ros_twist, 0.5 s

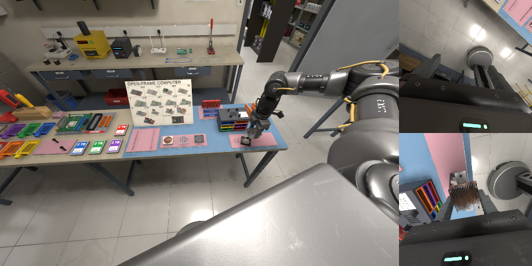R 445 -493 142, 0 0 -100, -97 24 0, 57. L 478 415 438, 0 0 -100, 0 -100 0, 110. Base. Camera 122 -30 702, 59 -25 -77, -39 -92 0

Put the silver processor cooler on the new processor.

right_twist: {linear: {x: -0.007, y: 0.199, z: 0.068}, angular: {x: -0.01, y: 0.00, z: 0.24}}
right_gripper: {position: 0.050}
left_twist: {linear: {x: 0.000, y: 0.000, z: 0.000}, angular: {x: 0.00, y: 0.00, z: 0.00}}
left_gripper: {position: 0.110}
cmd_vel: {linear: {x: 0.000, y: 0.000}, angular: {z: 0.000}}
